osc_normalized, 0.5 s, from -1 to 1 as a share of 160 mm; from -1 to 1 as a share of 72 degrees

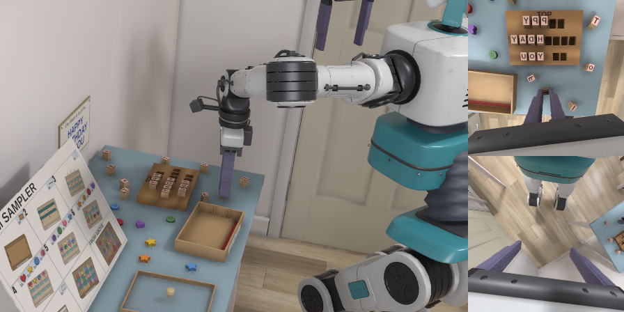R 372 20 294, 0 0 -100, 0 100 0, 128. L 243 444 26, 0 0 -100, 82 -58 0, 16. Base. Camera -838 1317 817, 69 -57 -45, -58 -80 12

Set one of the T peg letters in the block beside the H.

[0.000, 0.000, 0.000, 0.000, 0.000, 0.000, -1.00, 0.013, 0.017, 0.193, 0.000, -0.001, 0.029, 1.00, 0.000, 0.000, 0.000]
